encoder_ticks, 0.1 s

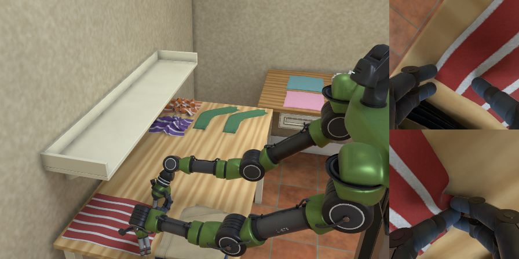R joints -1 44 45 35 -66 118, 753 -152 14, 1 0 -100, -58 -81 -1, 0, tips 0 -2 141, 12 5 144, -12 4 143. L joints -8 46 43 33 -63 124, 753 75 26, 0 -1 -100, 56 -83 0, 39, tips 0 29 145, 12 -27 146, -12 -27 146. Torso joints 588. Base. Camera 255 1016 1182, 24 -83 -51, -96 -26 -2
2036,2544,2560,2441,1298,3395,0,0,-2,141,12,5,144,-12,4,143,1959,2570,2535,2418,1326,3458,39,0,29,145,12,-27,146,-12,-27,146,588,0,0,2048

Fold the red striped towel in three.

2036,2545,2551,2443,1303,3391,0,0,12,133,12,-8,138,-12,-7,138,1959,2573,2527,2419,1330,3456,40,0,29,145,12,-28,146,-12,-28,146,588,0,0,2048
